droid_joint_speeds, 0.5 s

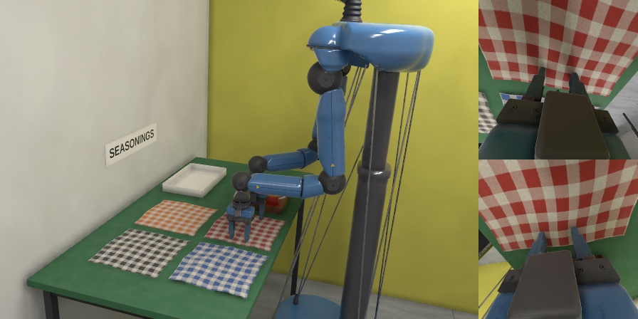R joints -48 3 89 0 -91 -41, 330 65 817, 0 0 -100, 100 -1 0, 50. L joints 11 -15 107 0 -92 -102, 333 265 817, 0 0 -100, -100 2 0, 49. Torso joints 764. Base. Camera -78 1690 1614, 27 -91 -31, -95 -30 4

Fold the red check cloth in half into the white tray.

[0.00, 0.00, -0.03, 0.00, 0.03, 0.00, 0.47, 0.00, 0.00, -0.03, 0.00, 0.03, 0.00, 0.48, 0.000, 0.000, 0.000, 0.000]
